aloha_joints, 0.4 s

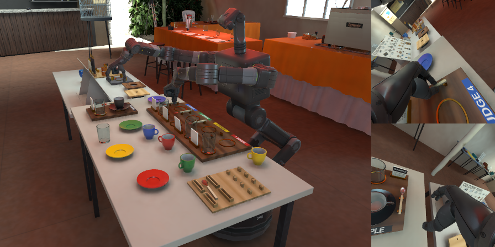R joints 100 57 -75 83 -121 84 -128, 620 -418 153, 0 0 -100, 88 -48 0, 72, tips 15 3 124, 24 90 125, 6 90 125, -10 40 66, -21 39 59. L joints 108 0 -103 100 85 -37 18, 351 -205 44, 1 -5 -100, -4 100 -5, 0, tips 15 -35 125, 16 -54 126, 6 -44 66, -10 -41 59, -21 -40 54. Torso joints 186. Base. Camera 1048 1266 622, -43 -81 -40, -89 46 1
[1.891, 0.005, -1.791, 1.750, 1.485, -0.653, 0.305, 0.00, 0.015, -0.035, 0.125, 0.016, -0.054, 0.126, 0.006, -0.044, 0.066, -0.010, -0.041, 0.059, -0.021, -0.040, 0.054, 1.751, 0.996, -1.306, 1.451, -2.111, 1.461, -2.231, 0.75, 0.015, 0.003, 0.124, 0.024, 0.090, 0.125, 0.006, 0.090, 0.125, -0.010, 0.040, 0.066, -0.021, 0.039, 0.059, 0.186, 0.000, 0.000, 0.000]

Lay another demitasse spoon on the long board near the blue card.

[1.895, 0.007, -1.785, 1.751, 1.493, -0.659, 0.302, 0.02, 0.015, -0.033, 0.125, 0.016, -0.056, 0.127, 0.006, -0.044, 0.066, -0.011, -0.042, 0.059, -0.021, -0.040, 0.054, 1.751, 0.996, -1.306, 1.451, -2.111, 1.462, -2.230, 0.75, 0.015, 0.003, 0.125, 0.024, 0.090, 0.125, 0.006, 0.090, 0.125, -0.010, 0.041, 0.066, -0.020, 0.038, 0.059, 0.186, 0.000, 0.000, 0.000]
